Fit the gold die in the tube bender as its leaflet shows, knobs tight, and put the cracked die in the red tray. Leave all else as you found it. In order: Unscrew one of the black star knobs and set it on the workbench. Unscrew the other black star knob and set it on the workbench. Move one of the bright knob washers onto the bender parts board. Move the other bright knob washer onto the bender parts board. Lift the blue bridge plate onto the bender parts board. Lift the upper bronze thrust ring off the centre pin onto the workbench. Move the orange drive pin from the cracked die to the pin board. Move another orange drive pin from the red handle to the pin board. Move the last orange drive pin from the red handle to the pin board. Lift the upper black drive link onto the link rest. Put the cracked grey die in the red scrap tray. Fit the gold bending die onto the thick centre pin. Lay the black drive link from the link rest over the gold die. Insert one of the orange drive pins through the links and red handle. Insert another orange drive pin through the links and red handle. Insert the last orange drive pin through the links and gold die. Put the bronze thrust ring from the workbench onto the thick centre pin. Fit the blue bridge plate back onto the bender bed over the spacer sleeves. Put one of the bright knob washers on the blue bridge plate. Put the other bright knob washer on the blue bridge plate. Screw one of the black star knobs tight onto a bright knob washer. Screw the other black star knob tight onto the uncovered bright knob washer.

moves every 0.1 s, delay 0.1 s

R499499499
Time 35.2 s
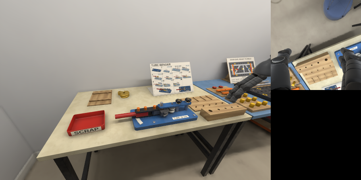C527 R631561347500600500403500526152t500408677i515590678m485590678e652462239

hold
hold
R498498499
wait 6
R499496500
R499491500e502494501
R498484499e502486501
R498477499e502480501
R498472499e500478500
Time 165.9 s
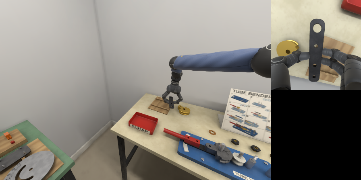C527 R575627440498600499405498531030t500472659i515525660m485525660e615517336

R492527542502518499500e453539530
R495524526502512499500e468531520
R497517512502506499500
R500508503
hold
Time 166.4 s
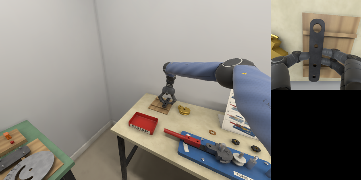C527 R572639455498600500415498552030t500472659i515525660m485525660e597532348

hold
hold
hold
hold
hold
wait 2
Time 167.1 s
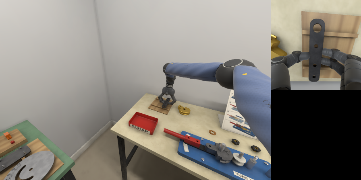C527 R572640456498600501415498552030t500472659i515525660m485525660e597533348

R500497498
hold
hold
hold
R499501499501500500500
R500505499
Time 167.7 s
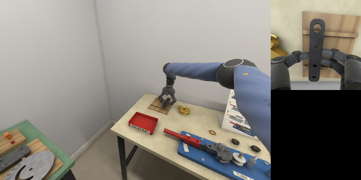C527 R572640455498600501415498552030t500472659i515525660m485525660e597533348

R501509499501500500500
R500510499
R499508499
R498505499
R498502499
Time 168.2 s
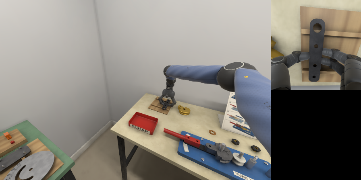C527 R572645456498600502415497552030t500472658i515525660m485525660e599536348

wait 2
Rt500506498i500495498m500494498
R499501498t500500501i500499500m500499500
Rt500498500i500501500m500501500
Rt500497500i500503500m500503500
R499500499t500496500i500504500m500504500
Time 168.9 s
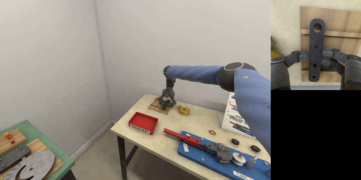C527 R572645456498600503415497552033t500470659i515526660m485526661e599536348

R499497499t500493501i500509500m500509500
R499490499t500491508i500516512m500516512
R499483498t500480518i500520517m500520517
R499479498t500478516i500525515m500525515
R499478497t500474509i500518506m500518506
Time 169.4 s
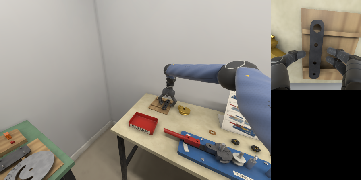C527 R572642456498600503415497552071t500453672i515547674m485547674e599534348

R502478487i500516502m500516502
R506479474500498500500e525481486
R511481457500493500500m500506500
R513484444499488500500
R515486437499483500500
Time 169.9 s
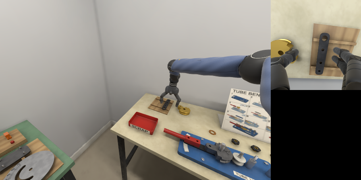C527 R576631443498600503411497546111t500432677i515566678m485566678e611524340

R515488436499479500500e550480463
R515488436498475500500e544480462
R514488436498472500500e540481462
R515488436498469500500e537483461
R515487436498468499500e534483460
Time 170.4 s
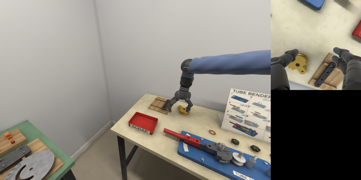C527 R584626410498600503400498505112t500432676i515566678m485566678e638512319

R515488436498467499500e532485459
R515488437498466499500e531486458
R516488437498467499500e530488456
R517488437498468499500e530490454
R517488437498470500500e530493451
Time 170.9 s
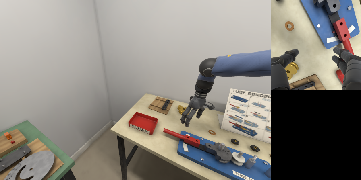C527 R593620377499600501415500448112t500432676i515566678m485567678e656503296

R518489437498472500500e529496450
R519493437499476499500e529502449
R521496438499480499500e529507448
R521504445499486500500e527513452
R520513454498490500500
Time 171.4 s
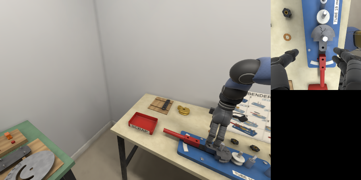C527 R603617345499600502445501416112t500432676i515566678m485567678e672502269

R514518472
R506518488499498499500
R501511497
hold
hold
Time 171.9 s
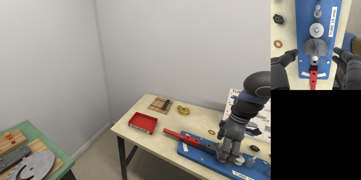C527 R609625335500600500451500413112t500432676i515566678m485567678e679509258

hold
hold
hold
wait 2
R498499500
hold
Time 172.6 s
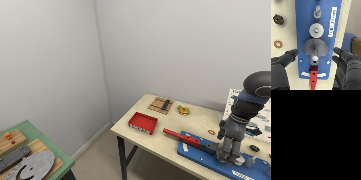C527 R609624335500600500451500413112t500432676i515566678m485567678e679509259

hold
hold
R499505500
R499511501
R499514500
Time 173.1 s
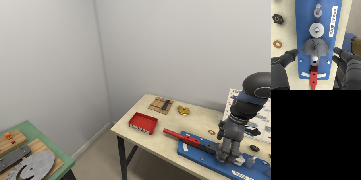C527 R609626336500600500451500413112t500432676i515566678m485567678e679509259

R499512499
R499511499500500500500e502506501
R499510499
R498506499
hold
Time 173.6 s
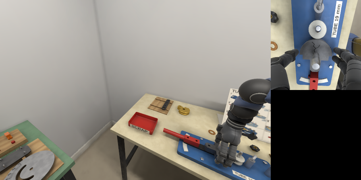C527 R609633336500600500451500413112t500432676i515566678m485567678e679512262

hold
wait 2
Rt500512500i500492500m500492500
R499499499t500516500i500488500m500488500
Rt500513500i500488500m500488500
R499499499t500494500i500488500m500488500
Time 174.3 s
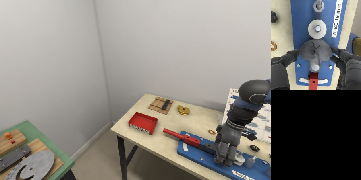C527 R609633336500600500451500413093t500442677i515558678m485558678e679512262

Ri500488497m500488497
Ri500491495m500488493
Ri500503501m500488487
Rt500508500i500495501m500495501
Rt500520500i500487501m500490504
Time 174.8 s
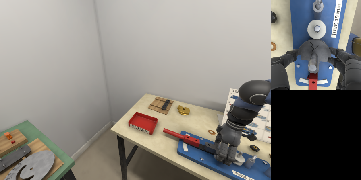C527 R609633336500600500451500413090t500435677i515550677m485544670e679512262

Rt500530498i500476497m500482504
Rt500529497i500476496m500476498
R499497500t500529497i500475492m500475493
R499490500
R499481500i500476493
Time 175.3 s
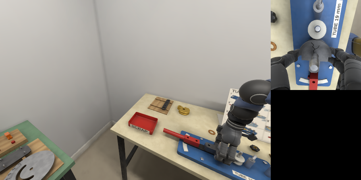C527 R609633336499600500451500413083t500440676i515546676m485545675e679513261

R499475500t500529497
R498473500e498489492
R498471499e498488491
R499472499e498490492
R499473500e499492492
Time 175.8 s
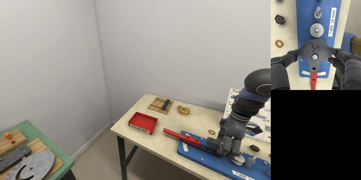C527 R609621336500600500451500413083t500440676i515546676m485545675e678508258

R499475500e498492493
R498475500e498491493
R496475501500501500500e497491495
R487479507500505500500e493490507
R475485514499511500500e487488522
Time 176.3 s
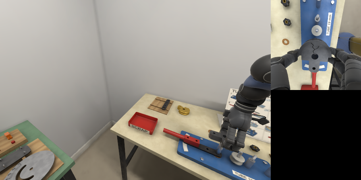C527 R608609336500600500450500414083t500440676i515546676m485545675e677502255

R460490524500517500500i500478495e478485538
R448494531500522500500e471485549
R443497533500525500500e467488554
R443499534500525500500e466492554
R443501534501525501500e465496552
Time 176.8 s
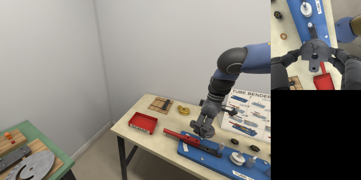C527 R585606350500600499422500437083t500440676i515546676m485545675e663494276

R443503534501525501500e463499551
R443504534501525500500e461503551
R443505534501526500500e460506549
R443506534501526501500e459508547
R443507533501525501500e458510545
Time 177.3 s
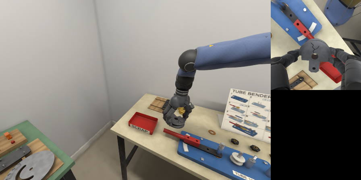C527 R555610368500600499402500479083t500440676i515546676m485545675e641492304

R444509533501525500500i500478496m500475493e456513544
R444511534501525500500e455516542
R445514534501524500500e454519540
R446517532501523501500e455522537
R452521529502521501500e459525533
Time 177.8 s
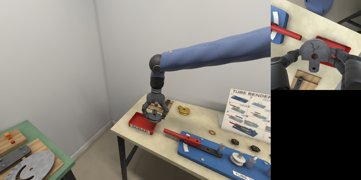C527 R527617386500600499403501523083t500440676i515546676m485545674e616498327

R460523524502518500500e465525528
R475522515501512500500e478521519
R488517508501506500500
R497508502
R499501500
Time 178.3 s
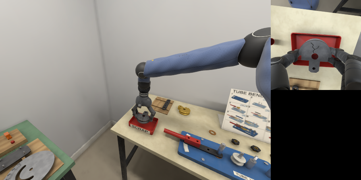C527 R512628394500600499411501545083t500440676i515546676m485545674e600508339

hold
hold
hold
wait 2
R500498499
hold
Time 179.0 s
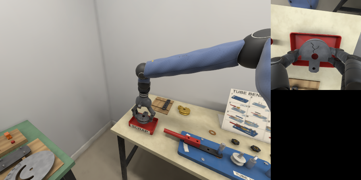C527 R512629395500600500411500545083t500440676i515546676m485545674e600509340

hold
hold
R499505497502500499500
R498512496503500497500
R498516496t500530497m500475492
R498515499
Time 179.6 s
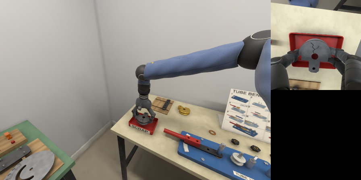C527 R512632394502600502411501545083t500440676i515546676m485545674e600510340

R499515500
R499514499
R499510498
R499506499e498504502
hold
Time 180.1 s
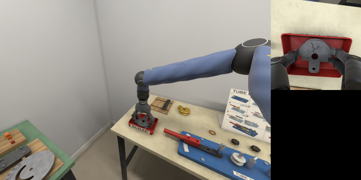C527 R512640394502600502411501545083t500440676i515546676m485545673e599516343

hold
hold
hold
R499499499
hold
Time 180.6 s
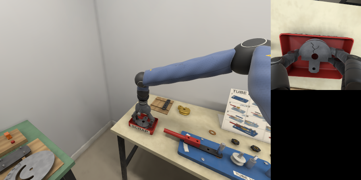C527 R512641394502600502411501545083t500440676i515546676m485545673e599516343

hold
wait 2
R499500499t500515500i500489499m500487497
Rt500499500i500499500m500499500
Rt500498500i500501503m500501503
Rt500498500i500503502m500502504
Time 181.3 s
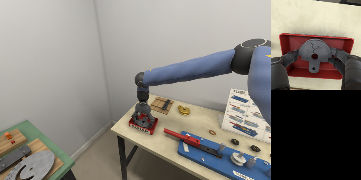C527 R512641394502600502411501545086t500438676i515547676m485546674e599516343

Rt500498500i500504502m500504504
Rt500494500i500512501m500511502
Rt500486500i500522500m500519501
Rt500491500i500523499m500516500
Rt500498500i500520499m500509500
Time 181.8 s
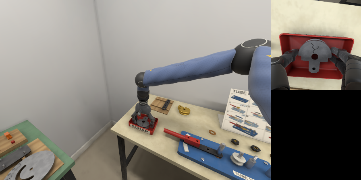C527 R512641394502600502411501545111t500428677i515562678m485561678e599516343

Rt500505500
Rt500505500i500501500
Ri500498500
R498492500i500496500
R498481500t500501500i500495500
R499471499i500495500
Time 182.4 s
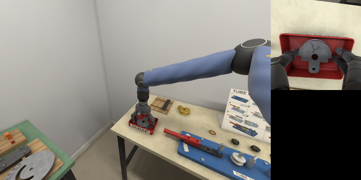C527 R512641394502600502411501545115t500431676i515572678m485566678e599515343

R500468498
R507472502500497500500i500498501e503483492
R520478509500494500500
R538485516499490500500
R554489522499486500500i500499500
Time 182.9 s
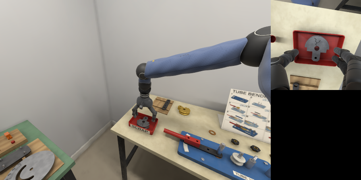C527 R516627396502600503409501541112t500432676i515568678m485566678e602507338

R564493526499484500500e531496484
R566495527500483500500e528496484
R565497526500483500500e524497486
R565498527500483500500e521500489
R565500527500483500500e518502491
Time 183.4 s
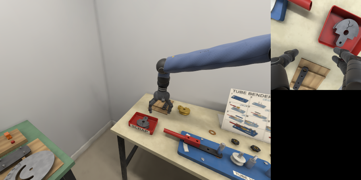C527 R548624409500600502401500513112t500432676i515566678m485566678e617504329

R565502527500483499500e513503494
R566502526500483499500e509505497
R565503527500483499500e509512500
R563506526500484499500e510521504
R560509524500485499500
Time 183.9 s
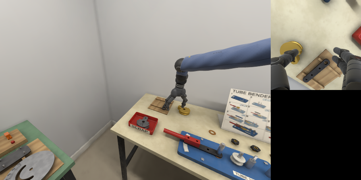C527 R583625424499600500402499482112t500432676i515566678m485566678e624505326

R549511520500487499500
R533512514500491499500e502523509
R516510507501495499500e505523507
R505505502e503514504
R499500499e499507504
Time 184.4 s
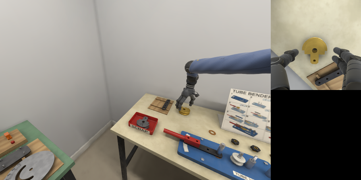C527 R606632433499600499407498463112t500432676i515566678m485566678e627515328

hold
hold
hold
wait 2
R498498499
hold
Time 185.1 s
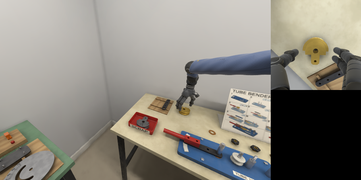C527 R606632433499600500407499463112t500432676i515566678m485566678e628516328

R498498499
hold
hold
R499506500500499499500
R499513500500498499500
R499516499
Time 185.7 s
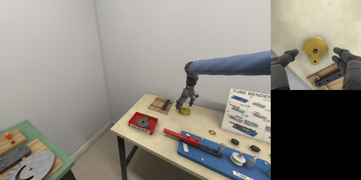C527 R605634434500600500408500462112t500432676i515566678m485566678e628516329

R499513499500499500500
R499512498
R498511499
R498506499
R499501499
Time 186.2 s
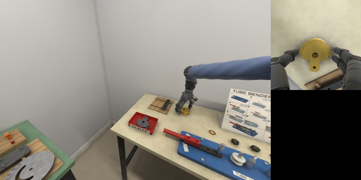C527 R605642434500600500408500461112t500432676i515566678m485566678e628521330

hold
hold
hold
R499499500t500508500i500492500m500492500
R500500499t500512500i500488500m500489500
R500500499i500488500m500489500
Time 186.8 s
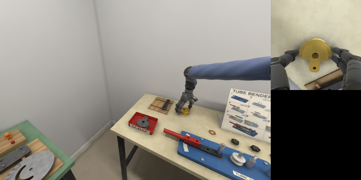C527 R605642434500600500408500461104t500436676i515563678m485563678e628521330

Rt500507500i500488500m500488500
Rt500493500i500488497m500488498
Ri500488492m500488493
Rt500498500i500500501m500497498
Rt500514500i500499503m500498502
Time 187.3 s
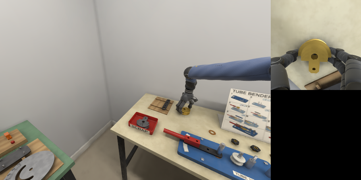C527 R606642433500600500408500461087t500435676i515545674m485545674e629521330

Rt500527498i500494503m500493503
Rt500530497i500480498m500482499
Rt500525498i500478497m500478497
R498497499t500528497i500472496m500472495
R498489499i500473496
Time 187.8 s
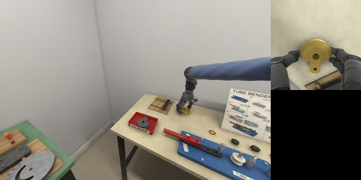C527 R606642434499600500408499461082t500444676i515549678m485548677e629521330

R499479497i500474496
R500464487500498500500i500475496
R500453473500495500500e512470479
R500454456500492500500e522466468
R500461444500489500500e530469460
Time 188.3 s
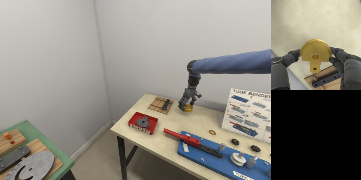C527 R606628426500600500410500456082t500443676i515548678m485547677e632513324

R501469436499488500500e534475456
R501474434499488500500e534479454
R500478432499487500500e533484453
R500481431499487501500e532487451
R500483430498487501500e531490451
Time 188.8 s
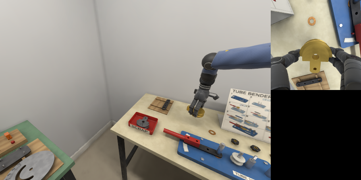C527 R607614393501600501422501437082t500443676i515548678m485547677e650498299

R500485430498487500500e529493451
R500488430499487500500e528497450
R500490429498486500500e528500449
R501492430498486501500e527504450
R500496433498487501500e525507451
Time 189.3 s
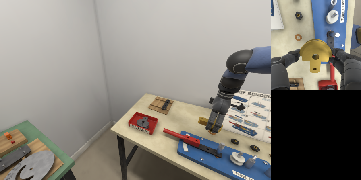C527 R608609357501600501439501420082t500443676i515548678m485547677e666495272

R500502445499490500500e520510461
R500506460499493500500e515512473
R499506479498496500500e508509489
R498503493e504505497
R498500499e501503501
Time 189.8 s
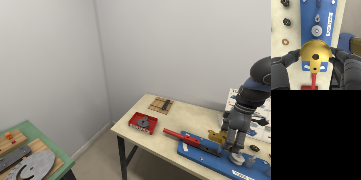C527 R609612336500600501451501413082t500443676i515548678m485547677e675498255

Re502502499
hold
hold
hold
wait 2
R499498500500500501500
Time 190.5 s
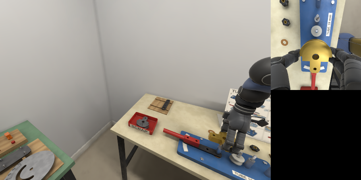C527 R609612336500600500451500413082t500443676i515548678m485547677e675499255

R501499499500501502500
R501501499500501503500
R500503499
R499503499
R499503499
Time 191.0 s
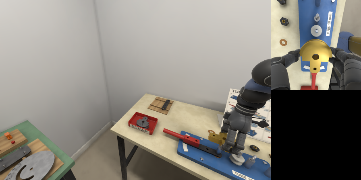C527 R609614336497600500450498413082t500443676i515548678m485547677e677501253

R499503499
R499503499
R499503499
R498501500
Rm500474494
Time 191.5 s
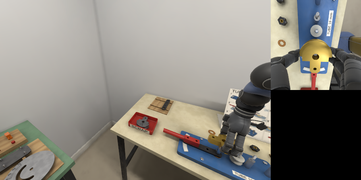C527 R609617336497600499450498413082t500443676i515548678m485547677e677503254

hold
R499497499
hold
hold
R499505499
